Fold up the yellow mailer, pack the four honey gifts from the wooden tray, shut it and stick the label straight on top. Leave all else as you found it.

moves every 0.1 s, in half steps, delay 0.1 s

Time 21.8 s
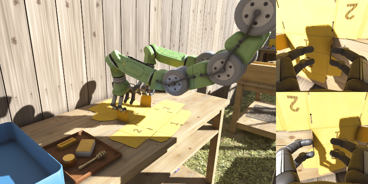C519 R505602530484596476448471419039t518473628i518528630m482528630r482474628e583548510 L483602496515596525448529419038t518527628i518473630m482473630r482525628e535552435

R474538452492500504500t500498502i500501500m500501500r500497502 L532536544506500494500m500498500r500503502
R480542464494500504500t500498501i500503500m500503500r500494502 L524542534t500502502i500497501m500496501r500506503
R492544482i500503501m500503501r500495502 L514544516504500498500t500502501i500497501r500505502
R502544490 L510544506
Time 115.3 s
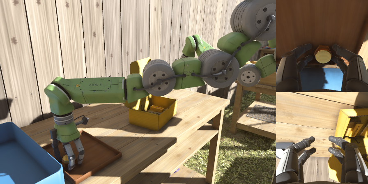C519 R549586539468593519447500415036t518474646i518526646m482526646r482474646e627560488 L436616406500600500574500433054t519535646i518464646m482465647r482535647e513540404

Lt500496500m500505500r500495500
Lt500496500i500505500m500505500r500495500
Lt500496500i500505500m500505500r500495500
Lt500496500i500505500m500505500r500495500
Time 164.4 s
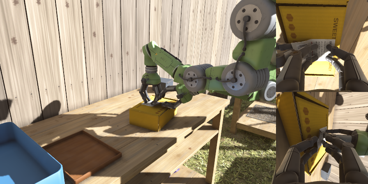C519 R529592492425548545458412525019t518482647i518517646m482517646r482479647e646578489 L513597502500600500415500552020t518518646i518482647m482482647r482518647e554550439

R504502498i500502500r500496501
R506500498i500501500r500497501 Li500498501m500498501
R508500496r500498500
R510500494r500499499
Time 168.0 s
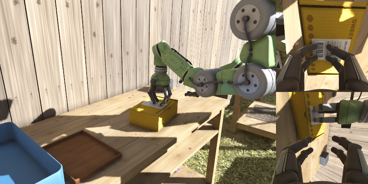C519 R557577501424547545460412524052t518466647i518535647m482534646r482465647e673566502 L524597496498600501415498552021t518518646i518481647m482481647r482518646e562553431

L500510500
Lm500501500r500501500
hold
hold
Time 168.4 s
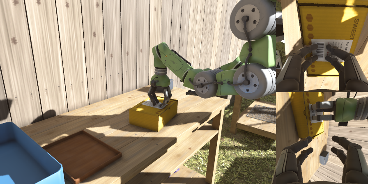C519 R558577501424547546460412524052t518466647i518535647m482534646r482465647e674566502 L523597496498600501415498552020t518518646i518481646m482481647r482518646e562554431

L502480498t500505501i500497500m500498500r500505501
L502452494500500500500t500512501i500491500m500491500r500512501
L500422482502500506500t500514500i500488500m500487500r500513500
L498416462506500510500t500509500m500490500
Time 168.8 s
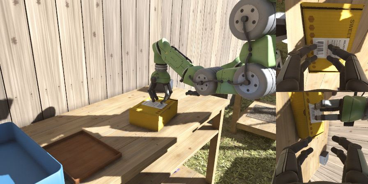C519 R557577502425547546460412524052t518466647i518535647m482534646r482465647e674566502 L523589495497600502415497552037t518528647i518475646m482474647r482527647e563549430

L492426434512500520500r500504500
L488446410516500528500
L483458398518500532500
L483462398518500530500t500499500
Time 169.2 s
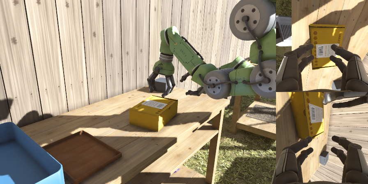C519 R558577501424547546460412524052t518466647i518535647m482534646r482465647e674566502 L521576479479597513417475550046t518532647i518469646m482469647r482531647e571553414

L484468410516500528500
L488474426512500524500
L492484456506500514500
L498494482
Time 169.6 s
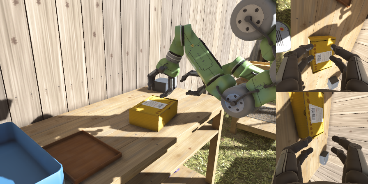C519 R558577501424547546460412524052t518466647i518535647m482534646r482465647e674566502 L518570464464591523423458547045t518531647i518469646m482469647r482531647e579560402

hold
hold
hold
hold
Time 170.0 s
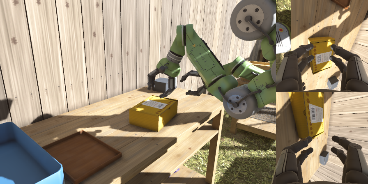C519 R558577501425547546460412524052t518466647i518535647m482534646r482465647e674566502 L518570464464591522423458547045t518531647i518469646m482469647r482531647e579559402

hold
hold
hold
hold
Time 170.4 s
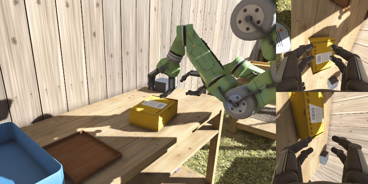C519 R558577501425547546460412524052t518466647i518535647m482534646r482465647e674566502 L518570464464591522423458547045t518531647i518469646m482469647r482531647e579559402

hold
hold
hold
hold
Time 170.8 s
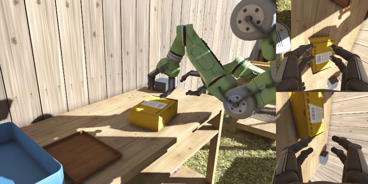C519 R558577501425547546460412524052t518466647i518535647m482534646r482465647e674566502 L518570464464591522423458547045t518531647i518469646m482469647r482531647e579559402

done
